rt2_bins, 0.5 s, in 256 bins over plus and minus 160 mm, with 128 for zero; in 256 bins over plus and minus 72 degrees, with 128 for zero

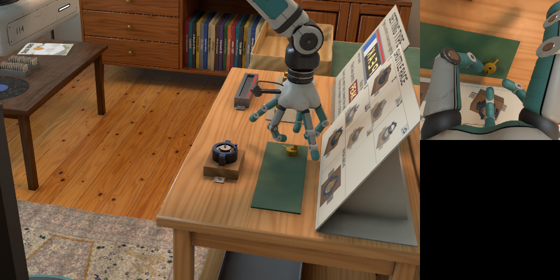R 698 219 49, -1 0 -100, 66 75 0, 48, tips 0 -32 133, 112 -36 129, 19 26 133, -19 26 133, -113 -37 129. Camera 783 -991 661, -21 86 -46, 97 25 3

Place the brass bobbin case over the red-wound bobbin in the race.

0 129 129 115 128 127 129 193 128 132 128 128 128 128 126 125 128 130 125 128 128 128 128
